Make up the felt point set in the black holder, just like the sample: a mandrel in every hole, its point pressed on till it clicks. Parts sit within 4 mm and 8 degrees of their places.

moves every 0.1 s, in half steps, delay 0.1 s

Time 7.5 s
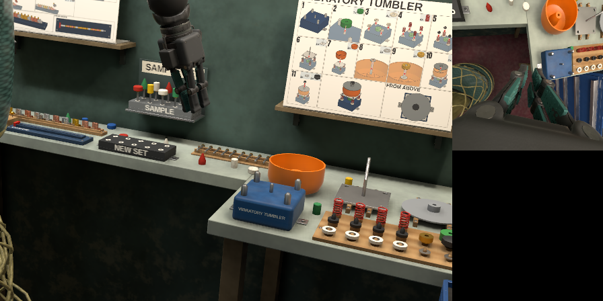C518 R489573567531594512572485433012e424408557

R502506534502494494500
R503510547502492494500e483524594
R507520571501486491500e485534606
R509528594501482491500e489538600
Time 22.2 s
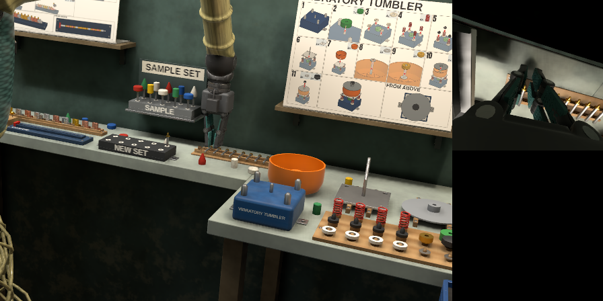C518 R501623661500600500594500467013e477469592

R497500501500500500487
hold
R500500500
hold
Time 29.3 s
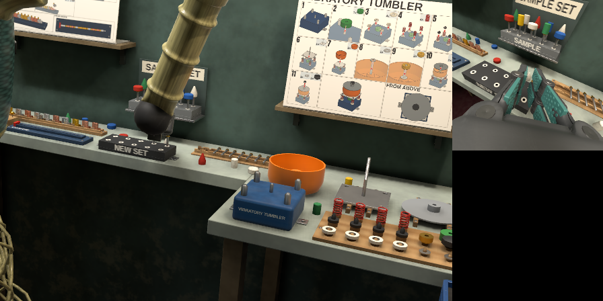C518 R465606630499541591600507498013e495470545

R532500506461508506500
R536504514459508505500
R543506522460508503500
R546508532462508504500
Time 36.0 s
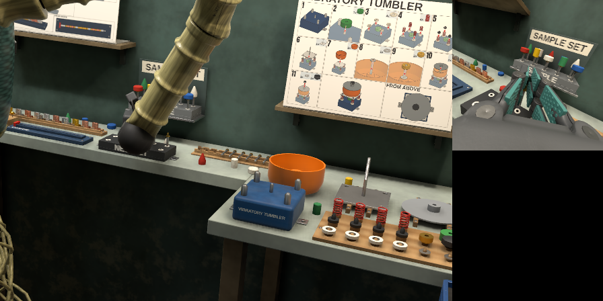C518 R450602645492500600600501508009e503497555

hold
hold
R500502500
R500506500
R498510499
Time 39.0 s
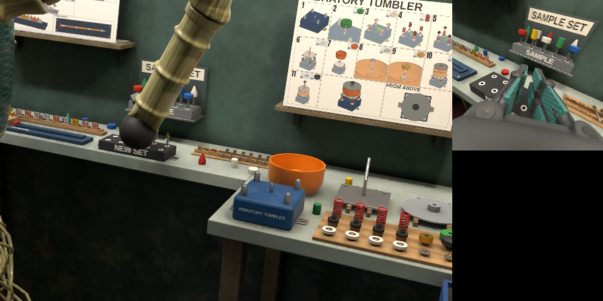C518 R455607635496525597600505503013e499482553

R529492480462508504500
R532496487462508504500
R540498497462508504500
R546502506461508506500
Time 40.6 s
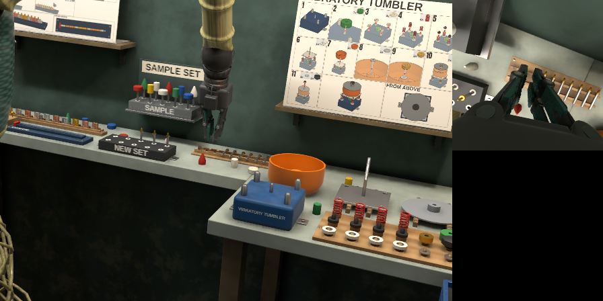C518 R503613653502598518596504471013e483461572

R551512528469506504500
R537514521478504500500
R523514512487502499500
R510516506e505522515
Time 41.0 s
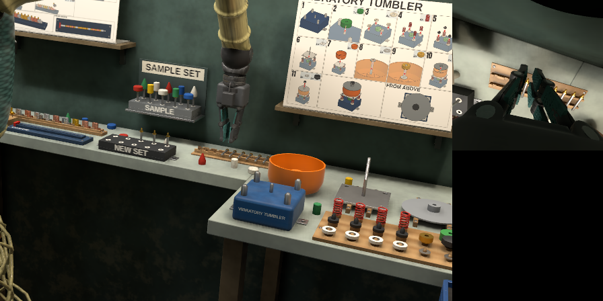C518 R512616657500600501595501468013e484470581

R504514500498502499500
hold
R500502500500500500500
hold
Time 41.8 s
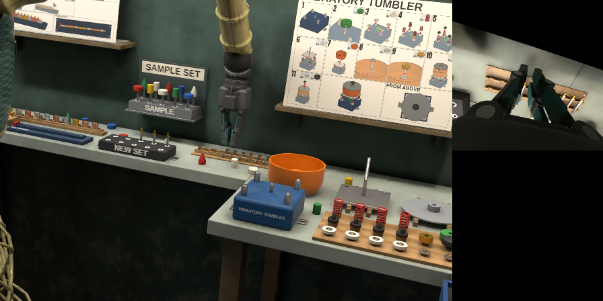C518 R512619658500600500594500467013e485472582

R497522501
R499518502
R500508500
hold
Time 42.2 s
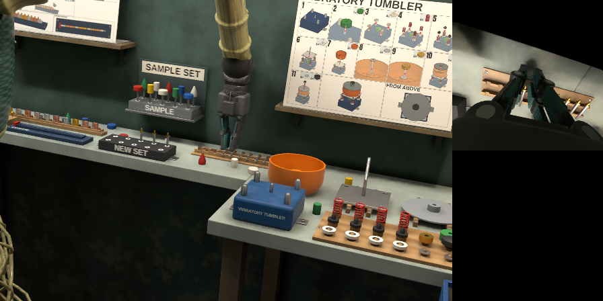C518 R512623658500600500594500467013e485474583

R500498500500500500487
R499500502
hold
hold
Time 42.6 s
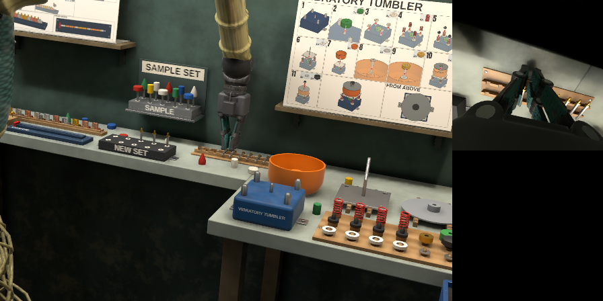C518 R512622658500600500594500467009e485474583

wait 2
R500486500
R498472499
R489460491508498498500
R477456481515496498500
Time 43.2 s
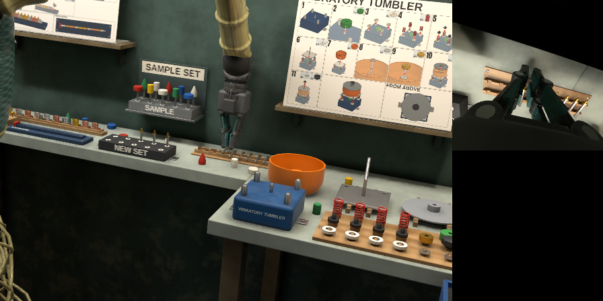C518 R512619657500600501595500467009e484470580

R465450466524496496500
R456446458531494496500
R449446458535492496500
R448450462535492496500
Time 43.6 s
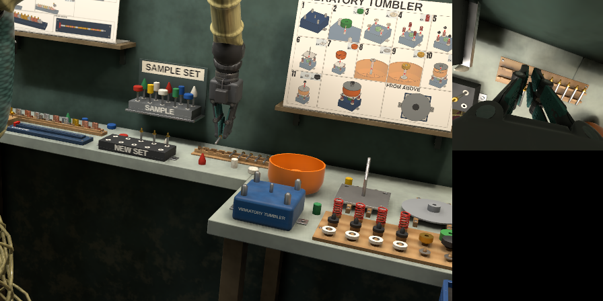C518 R504608650503598520596503472009e481455565

R444456472535492496500
R440462483534492498500
R436470493535492496500
R432476502535492496500
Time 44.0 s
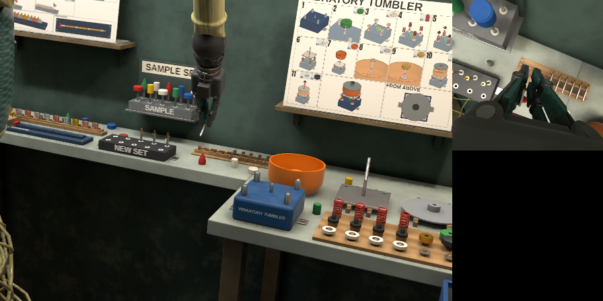C518 R492599645504589546597507479009e476445556

R430480510535492496500e473476523
R430480513535492496500
R428482513535492496500
R429482512536492495500
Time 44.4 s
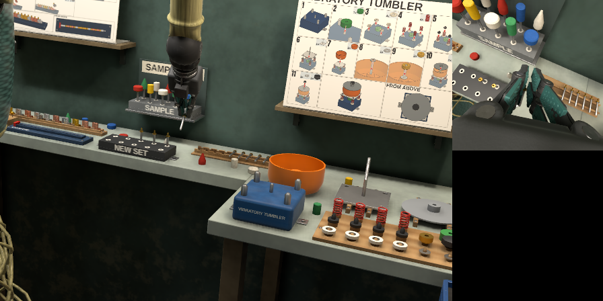C518 R476594646503574568599508487009e471441562

R430482513538492496500
R430484513538492496500
R433488512536492495500
R437494510535492496500
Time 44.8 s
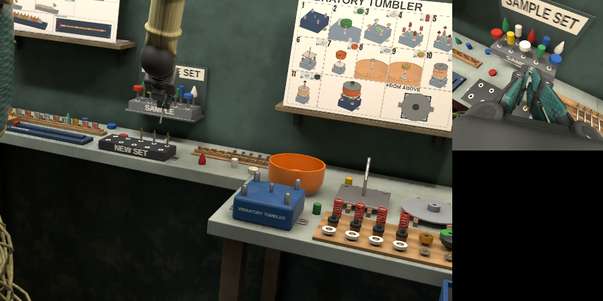C518 R461590648501553585600507494009e475447565

R441504507537492497500
R447514505538492496500
R457524501538492496500
R462532500536492495500
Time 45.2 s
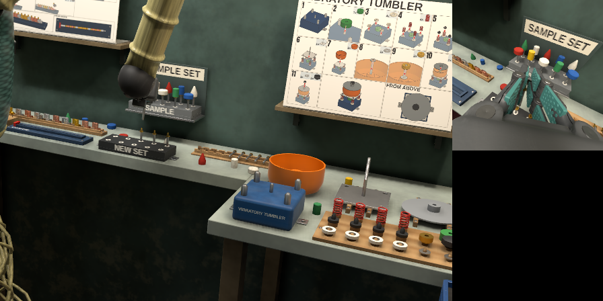C518 R449591650497529596600505502009e488466566

R466534497534492495500
R469534497531494496500
R478532498524494496500
R484528499515496498500
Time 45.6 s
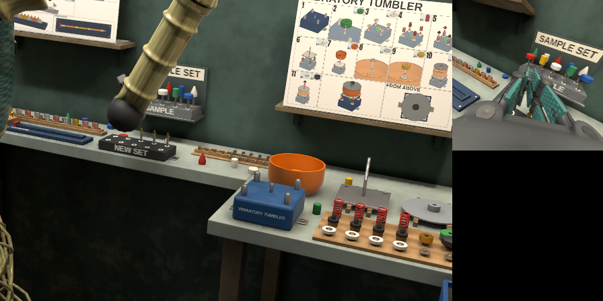C518 R442598649493506600600501507009e497490568

R491524499507498500500
R496520500503500499500
hold
R499504502
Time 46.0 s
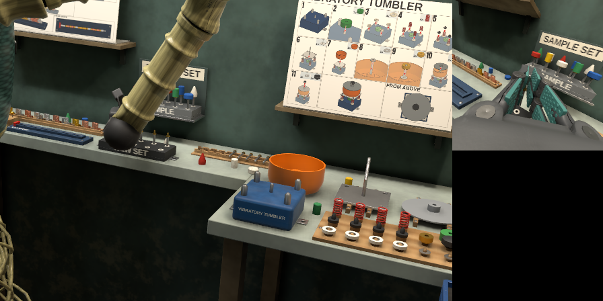C518 R441602649491500600600500509009e499497569

hold
hold
R500500500
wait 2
R500502500
R498506499
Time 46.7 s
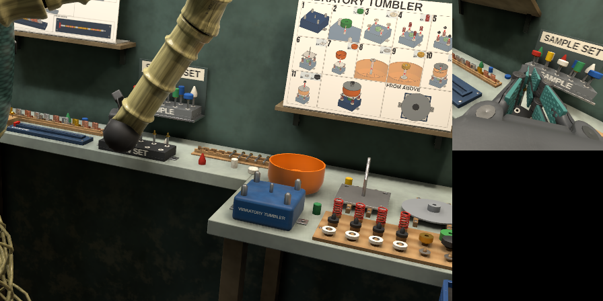C518 R441603649491500600600500509009e499497569

R498508499
R498510499
R500510500
R499510502
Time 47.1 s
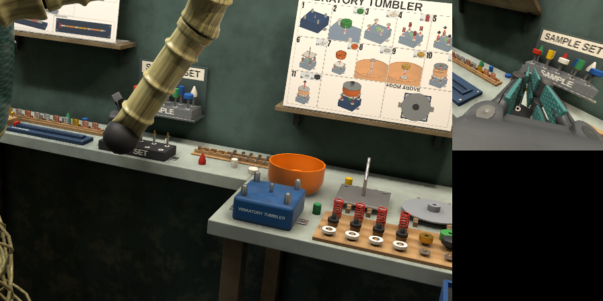C518 R441604648491500600600500509009e499499570

R497510501
R498510499
R500510500
R500510500
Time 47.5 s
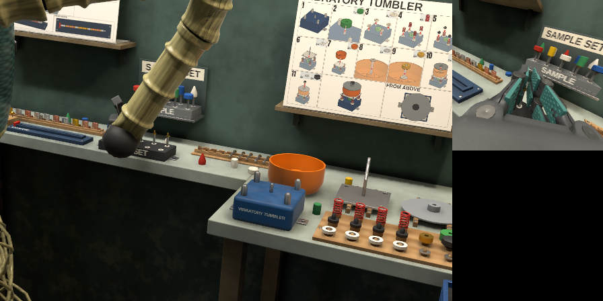C518 R440607648491500600600500509009e500502570

R500510500
R500510500
R500510500
R500510500
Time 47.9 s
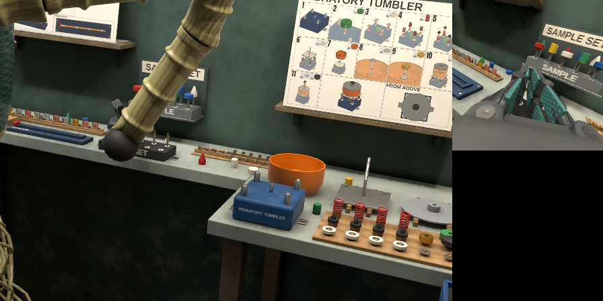C518 R441609648491500600600500509009e500504571

R500508500
hold
hold
hold
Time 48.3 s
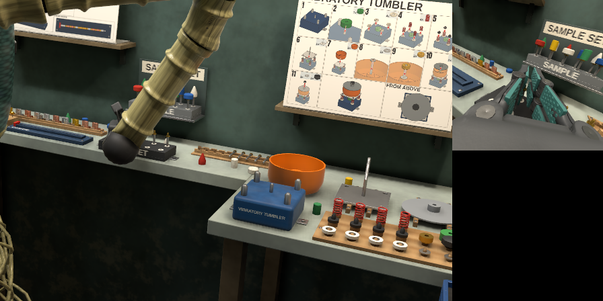C518 R441610648491500600600500509009e500505571

R500500500500500500510
R500500500500500500504
R500496493
R501488479
R508482469493502500500
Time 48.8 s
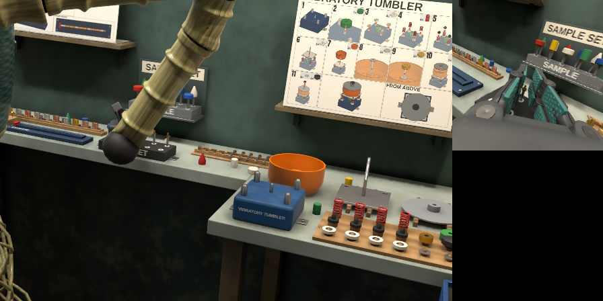C518 R441610647491500600600500509013e500504569

R517480470482504503500
R522478473473504504500
R527478472466506505500
R533478471462508504500
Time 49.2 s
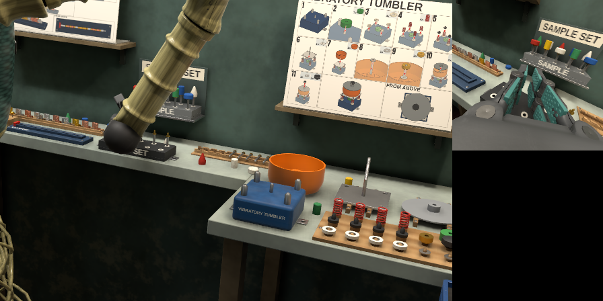C518 R445605641494515599600503506013e497486565

R534476472462508504500
R538480477461508506500
R543486485461508506500
R549494493462508504500
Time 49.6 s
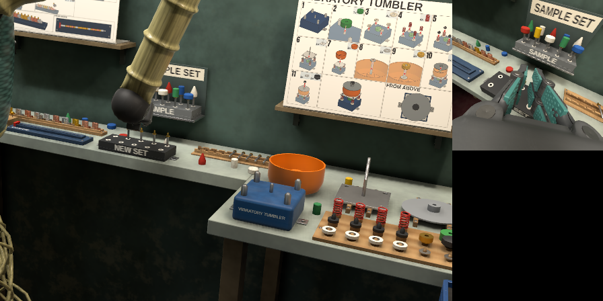C518 R453601635499541591600507498013e485461563

R556500502462508504500e432412525
R565506510461508506500
R571510519461508506500
R577514525460508503500
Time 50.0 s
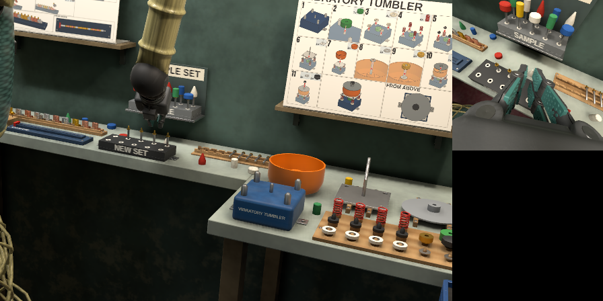C518 R466602636502565576599509490013e473446567

R579518529460508503500
R580522531462508504500
R581522533461508506500
R583522529461508506500
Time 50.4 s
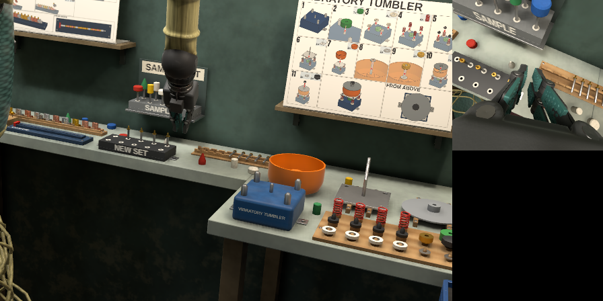C518 R482606642503584554598508482013e474447567

R583520529462508504500
R581520530462508504500
R580520531462508504500
R578522530463508503500
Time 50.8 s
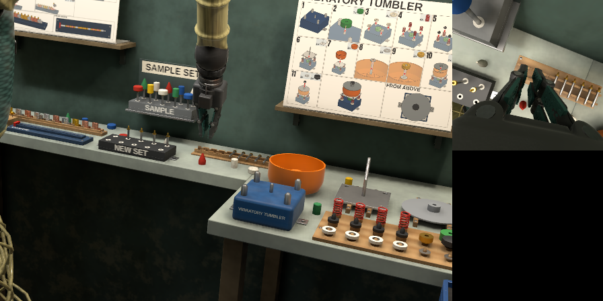C518 R501610649502596528596506474013e485461563

R574522528465506504500
R560518524470506502500
R543518518478504500500
R524518511486502500500
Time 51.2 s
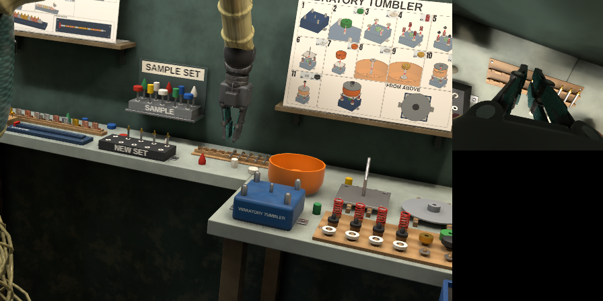C518 R515615655500600505595502468013e488471574

R511518505
R503514502
R500508500
hold
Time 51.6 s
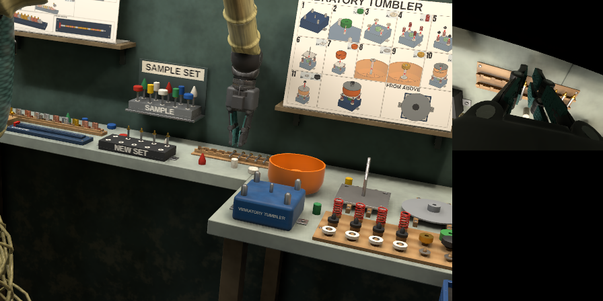C518 R518618656499600500595501468013e488475577

hold
R500498500
hold
hold
hold
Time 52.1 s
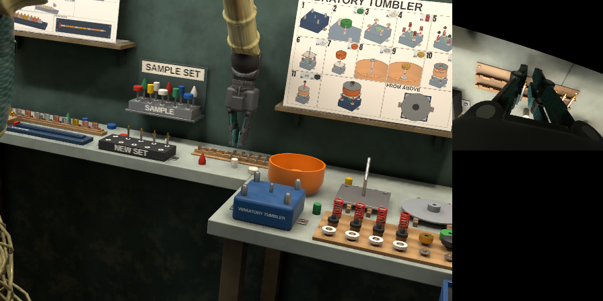C518 R518618656500600500595500468013e488474577

R501510498
R500518496
R499520497
R500516500e505514503
R499510502e504510500
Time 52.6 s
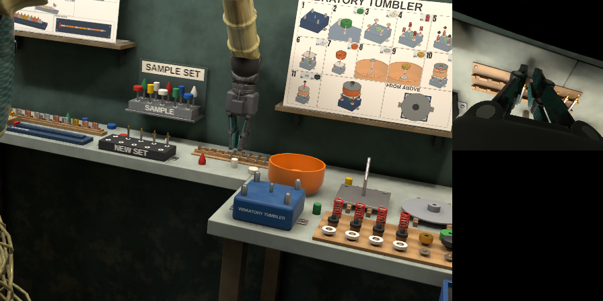C518 R518621655500600500595500468013e489477578

Re503504499
hold
hold
R500500500500500500487
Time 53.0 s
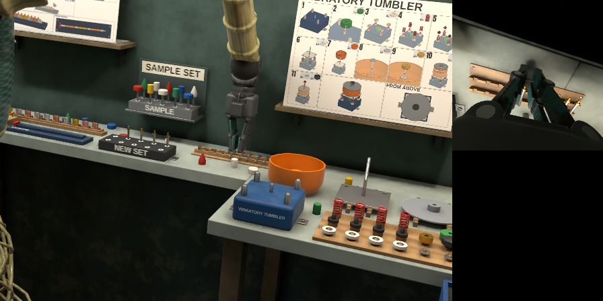C518 R518622655500600500595500468013e489477578

hold
hold
hold
hold
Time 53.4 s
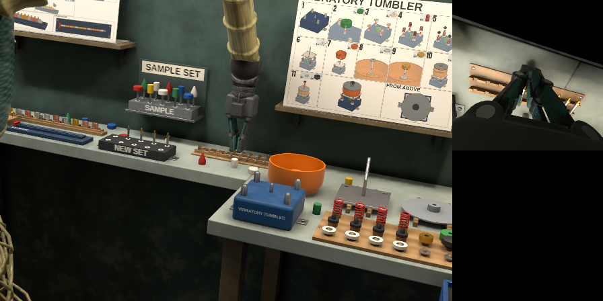C518 R518622655500600500595500468009e489478578

hold
R500484500
R496470500
R477462495508498498500
R454466487518496497500
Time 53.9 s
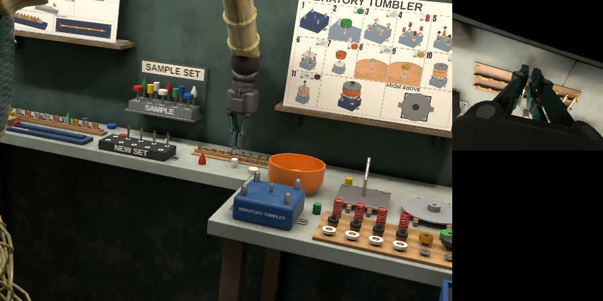C518 R516617655500600502595500468009e488473575

R431466482528494497500
R414466479535494496500
R408466477538494496500
R406466476538492496500
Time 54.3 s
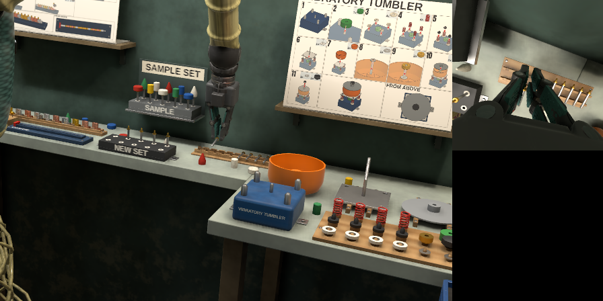C518 R499610651503596527596504473009e482457567

R408468477538490496500
R408470477538490496500
R406468476537492498500
R408468477537492498500e441460541
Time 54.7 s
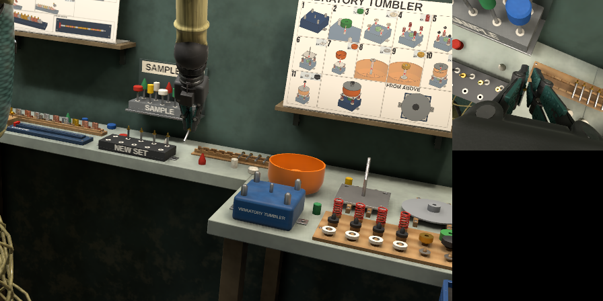C518 R479603645504585553598508481009e467442573

R411468477538492496500e461478532
R411470479538492496500e489496514
R414474483538492496500
R418480488539492494500
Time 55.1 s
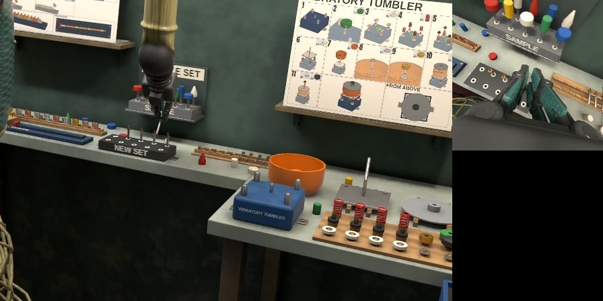C518 R460597640502567574599509489009e462440578

R427486496541492495500
R433492505540490497500
R441500515538490496500
R447506523539492494500
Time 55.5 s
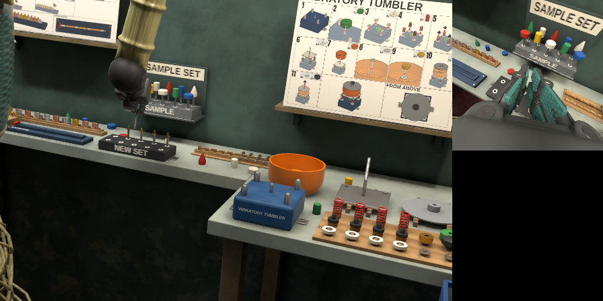C518 R445594641499543590600507498009e473453580

R452514531541492495500
R459520535541492495500
R463522536538490496500
R466520535535492496500
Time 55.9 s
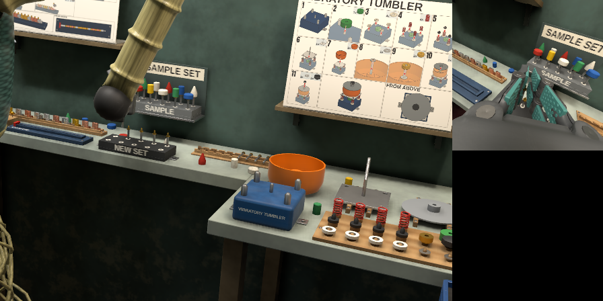C518 R436597648495516599600503505009e486477585

R470520528528494497500
R478520519519496496500
R489520510511498498500
R496518502
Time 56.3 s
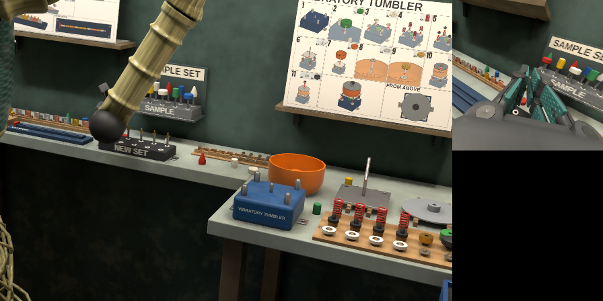C518 R431601652492500600600500508009e490493589

R499512502
hold
hold
hold
